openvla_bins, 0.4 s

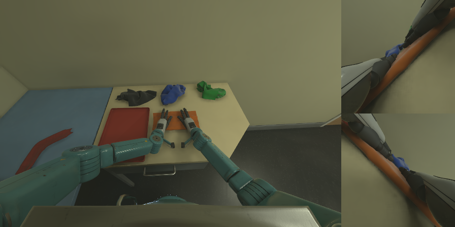R 95 79 794, -9 22 97, -18 -96 20, 30, tips 56 104 74, 27 144 97, 4 153 102. L -41 84 790, 5 22 97, -9 97 -21, 29, tips 56 -104 75, 27 -143 97, 4 -153 102. Base. Head 0 52. Camera 1428, 0 -62 -78

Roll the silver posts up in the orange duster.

128 138 120 128 128 128 76 124 129 128 128 128 128 128 128 128 128 138 120 128 128 128 79 128 128 128 128 128 128 128 128 128 128 128 128 128 128
